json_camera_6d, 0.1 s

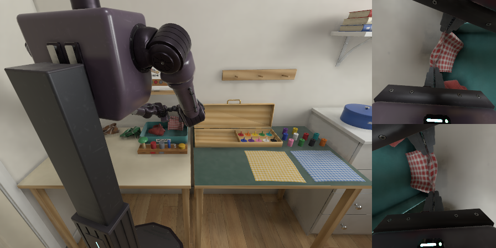R -24 -49 1259, -2 23 97, 5 -97 23, 2. L -131 -48 1262, 19 21 96, 18 95 -25, 2. Base. Camera 1482, -2 -88 -48
{"right": {"position": [-0.024, -0.049, 1.259], "rotation": [-0.998, -0.055, -0.007, 0.052, -0.972, 0.229], "gripper": 0.002}, "left": {"position": [-0.131, -0.048, 1.262], "rotation": [0.965, -0.218, -0.145, 0.178, 0.953, -0.246], "gripper": 0.002}, "base": [0.000, 0.000, 0.000]}

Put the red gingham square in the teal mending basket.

{"right": {"position": [-0.024, -0.028, 1.243], "rotation": [-0.999, -0.050, 0.000, 0.048, -0.958, 0.283], "gripper": 0.004}, "left": {"position": [-0.133, -0.028, 1.247], "rotation": [0.965, -0.221, -0.142, 0.171, 0.939, -0.297], "gripper": 0.000}, "base": [0.000, 0.000, 0.000]}
